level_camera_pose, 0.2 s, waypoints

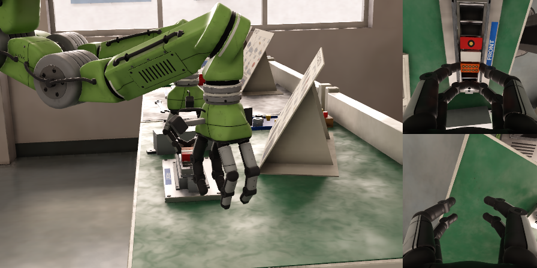R 28 303 817, 0 100 0, -50 -1 87, 52, tips 18 -34 147, 18 34 146, -18 34 147, -18 -33 146. L -42 340 1229, -1 100 1, -100 -1 -9, 28, tips 19 22 146, 18 -22 146, -18 -6 141, -18 6 141. Base. Camera 412, -1 24 97, 100 3 0
R507576454500600500450499587052t500500500i500500500m500500500r500500500 L490585557499600501400499491028t500500500i500500500m500500500r500500500 B500500500

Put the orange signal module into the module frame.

Ri500500501 L489585557499600501400499493015t500499500i500500501m500501500r500499500
